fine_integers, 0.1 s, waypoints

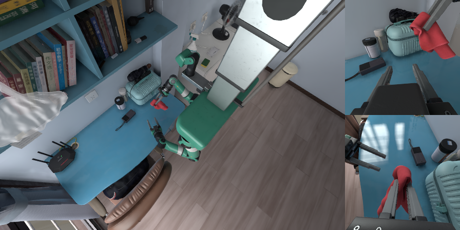R 412 39 943, 15 62 -77, 97 -24 -1, 17. L 346 157 871, 86 -40 -31, -42 -91 0, 50. Base. Camera -55 499 2092, 23 -37 -90, -74 -66 8
41152,3855,94299,-20608,-16114,-7316,1723,34555,15692,87107,23003,-5073,16705,5000,0,0,0

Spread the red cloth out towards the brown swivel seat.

41147,3857,94299,-20635,-16046,-7395,911,34600,8801,88093,21740,-6902,15802,5000,13,-2,0
